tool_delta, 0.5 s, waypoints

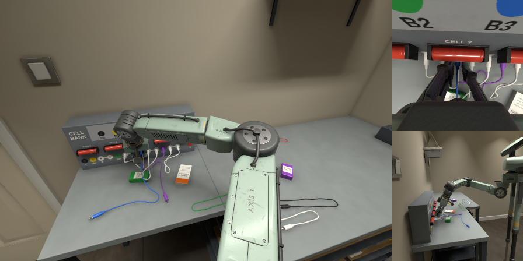R -239 462 546, -14 87 46, 96 0 29, 18. Base. Camera 519, 0 53 85, 100 0 0

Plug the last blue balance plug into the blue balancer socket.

R495499482500500500503 B500500500
